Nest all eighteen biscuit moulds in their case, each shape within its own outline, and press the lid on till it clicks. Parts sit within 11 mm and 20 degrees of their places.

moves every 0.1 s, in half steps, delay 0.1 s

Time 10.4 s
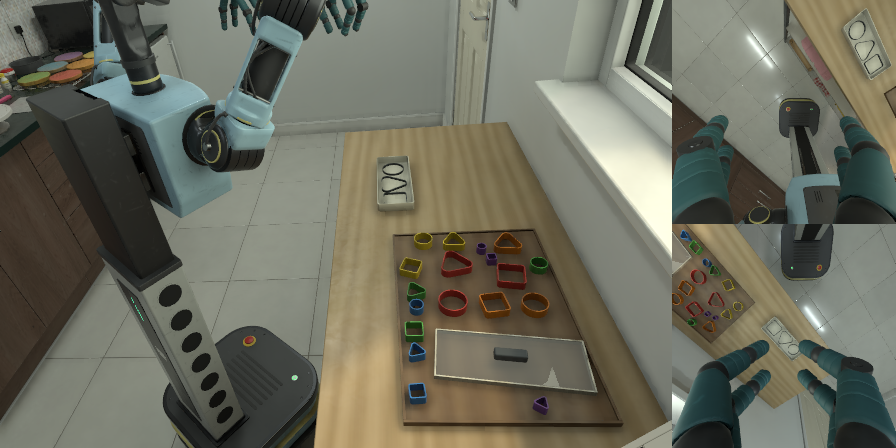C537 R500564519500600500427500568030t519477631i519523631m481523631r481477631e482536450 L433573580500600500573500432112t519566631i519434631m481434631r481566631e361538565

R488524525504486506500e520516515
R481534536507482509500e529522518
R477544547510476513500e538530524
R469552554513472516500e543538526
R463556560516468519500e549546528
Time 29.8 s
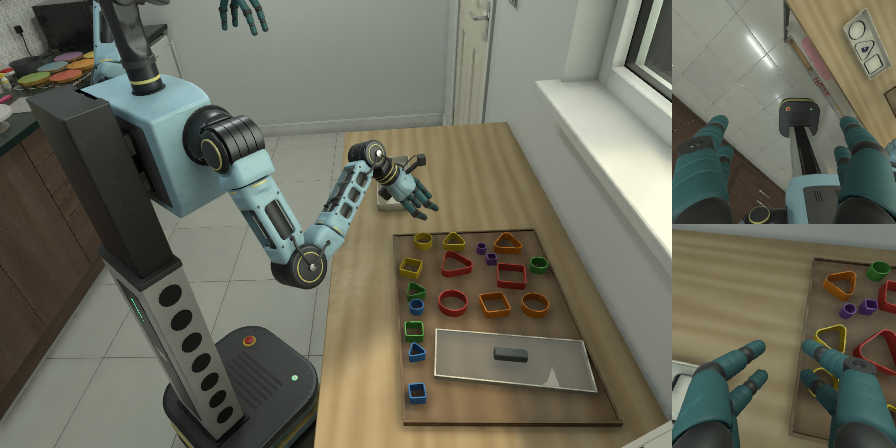C537 R543671483564577505506502400037t519473631i519527631m481526631r481474631e464656422 L433573580500600500573500432112t519566631i519434631m481434631r481566631e361538565

R493498320498556499500e438492445
R487498320497556501500e435492452
R480500321497556501500e433490458
R473500321496556500500e431490463
R466500322496554498500e428490469
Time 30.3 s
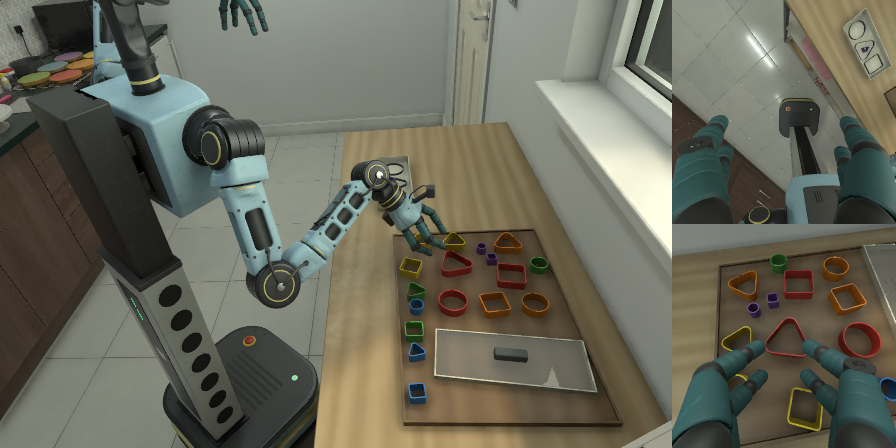C537 R542671449561577483471501404037t519473631i519527631m481526631r481474631e451654412 L433573580500600500573500432112t519566631i519434631m481434631r481566631e361538565

R459498324498554499500e428490475
R455498324498554499500e430488480
R450500326497552501500e433486484
R447500334497548501500e438486488
R445500344496544500500e441486491
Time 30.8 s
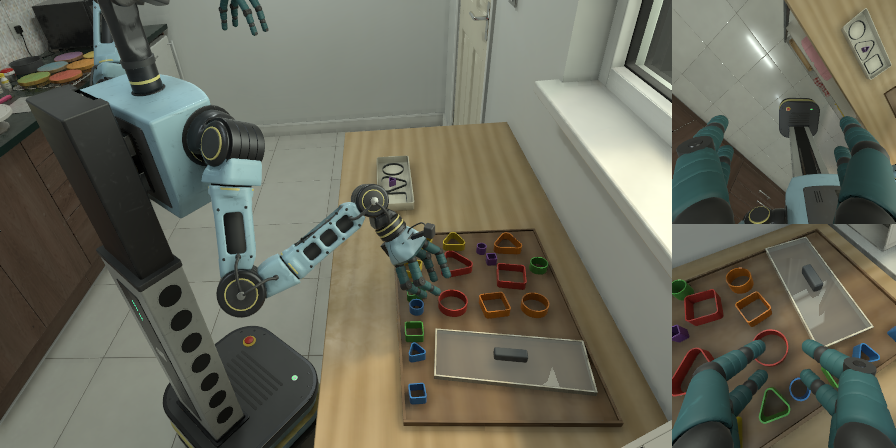C537 R536671418553577465443501418037t519473631i519527631m481526631r481474631e440652409 L433573580500600500573500432112t519566631i519434631m481434631r481566631e361538565

R447504364497538501500e448488494
R452508384498532499500e457488495
R464514414498522499500
R472518441498516499500
R484516465
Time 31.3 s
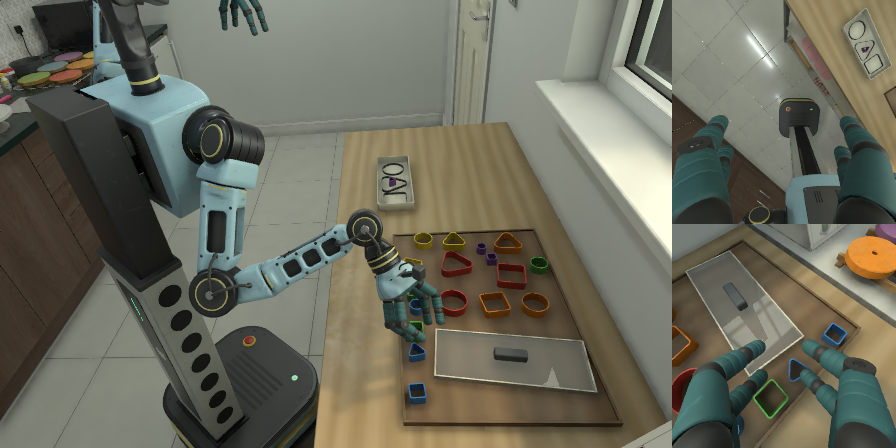C537 R526672391542577452425501434037t519473631i519527631m481526631r481474631e429650407 L433573580500600500573500432112t519566631i519434631m481434631r481566631e361538565

R490512483
hold
hold
R498500499
hold
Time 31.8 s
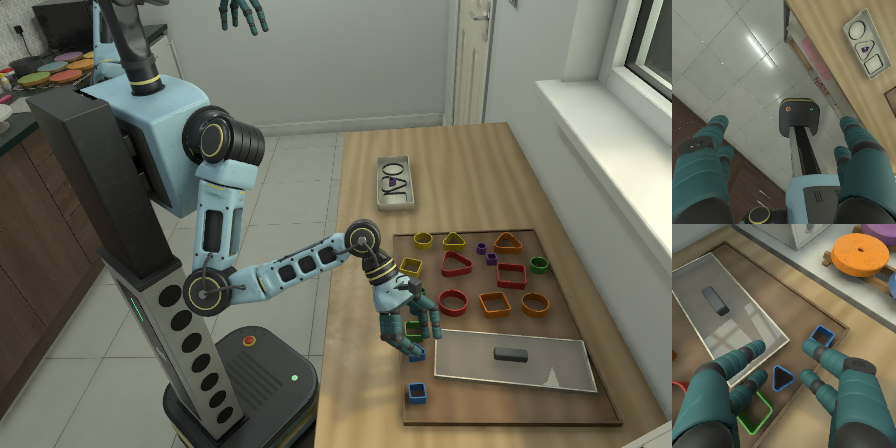C537 R525674388541577450423500437037t519473631i519527631m481526631r481474631e428650408 L433573580500600500573500432112t519566631i519434631m481434631r481566631e361538565

hold
hold
hold
R497500501
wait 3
R497508501
R497518501
R497530501
R497534501t500501500i500498500m500499500r500501500
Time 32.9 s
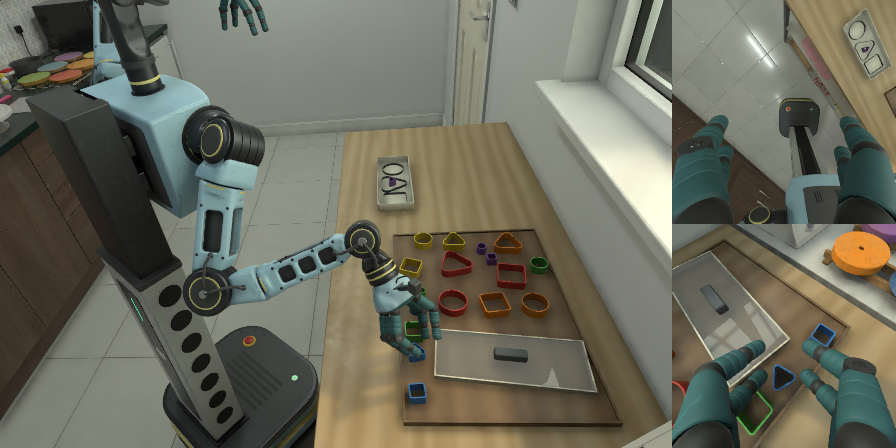C537 R525676389541577450423500437037t519473631i519527631m481526631r481474631e428650409 L433573580500600500573500432112t519566631i519434631m481434631r481566631e361538565

R497532501t500506499i500490498m500491498r500509498
R497524501t500501500i500498500m500498500r500501500e495498502
R498516499t500508498i500488497m500488497r500512497
Rt500499501i500503501m500503501r500498501
R498504499500500500500
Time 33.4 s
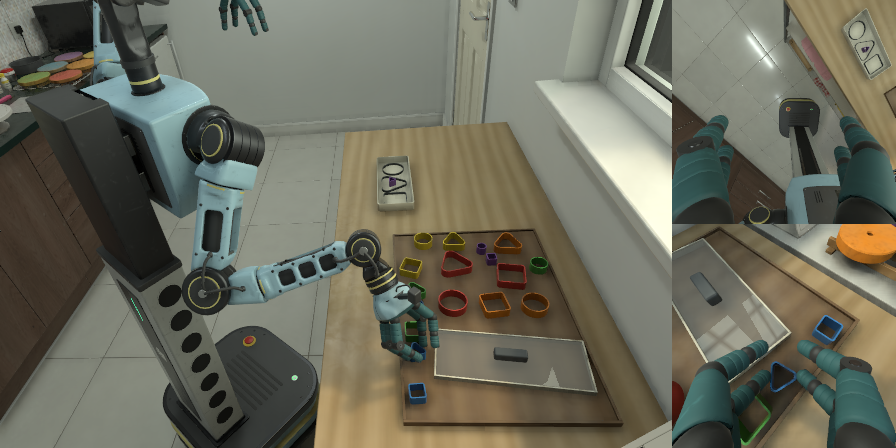C537 R524681389541577450423500437027t519477630i519521631m481522631r481478630e427650410 L433573580500600500573500432112t519566631i519434631m481434631r481566631e361538565

Rt500498501i500501501m500501501r500499501
Rt500504499i500494499m500493499r500506499
Rt500508497i500487496m500487496r500512496
Rt500501500i500501500m500499500r500501500
Ri500505501
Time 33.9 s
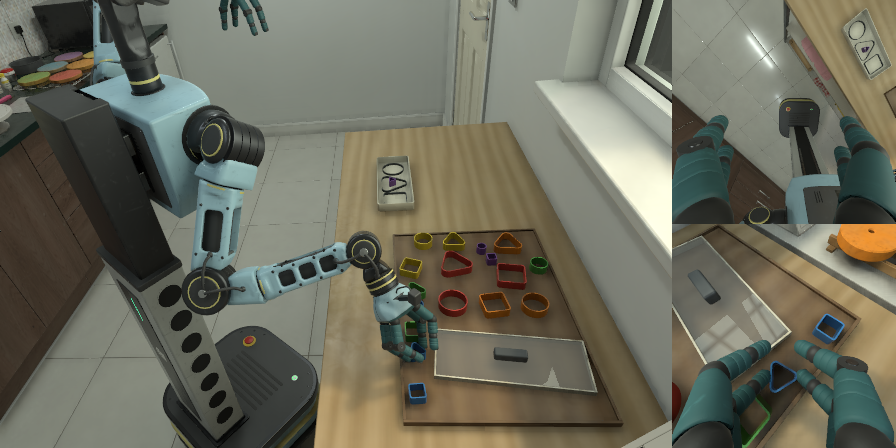C537 R524682389541577450423500437016t519482629i519514629m481521631r481478631e427650410 L433573580500600500573500432112t519566631i519434631m481434631r481566631e361538565

hold
hold
R498482499r500502499
R499462502500498500500
R508438518500492500500
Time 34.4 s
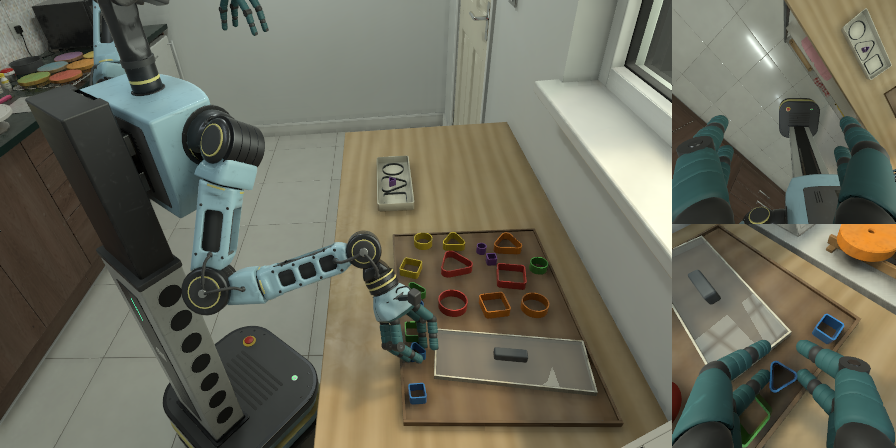C537 R524681389541577450423500437026t519479631i519521631m481522631r481477631e427650409 L433573580500600500573500432112t519566631i519434631m481434631r481566631e361538565

R518428542500484500500r500502500e529496482
R539436580500468500500m500499499e541498480
R552456616500454500500e549500481
R562476644500440500500m500498499r500503500e554502485
R563488659500432500500e557502488
